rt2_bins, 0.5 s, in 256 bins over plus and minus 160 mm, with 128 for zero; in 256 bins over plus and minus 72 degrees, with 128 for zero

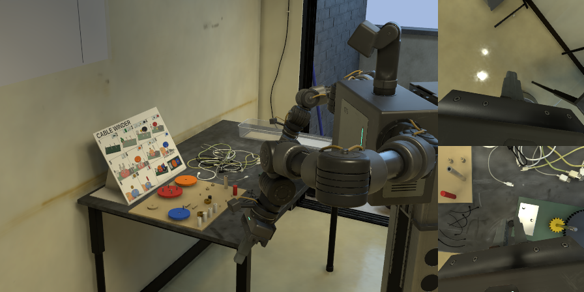R 217 -609 104, 40 -16 -90, -37 -93 0, 13. L 507 291 202, 42 0 -91, 0 -100 0, 0. Base. Camera 699 1454 925, -11 -93 -34, -99 12 0

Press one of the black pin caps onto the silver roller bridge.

0 115 125 117 128 129 129 255 128 128 128 128 128 128 255 128 128 128
